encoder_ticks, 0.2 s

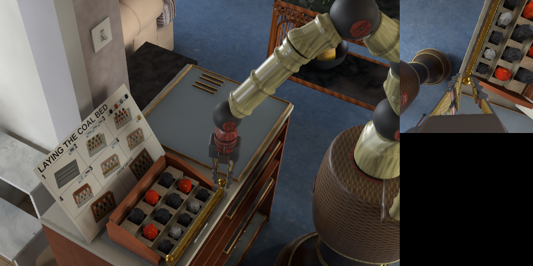R joints -21 6 37 100 0 36 -78, 490 182 112, 1 0 -100, 99 16 1, 24. Torso joints 219. Base. Camera 297 1135 1369, 18 -65 -73, -96 -28 1
1804,2120,2465,3188,2049,2460,1165,24,219,0,0,2048

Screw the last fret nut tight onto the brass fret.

1806,2124,2466,3186,2049,2457,1164,0,219,0,0,2048
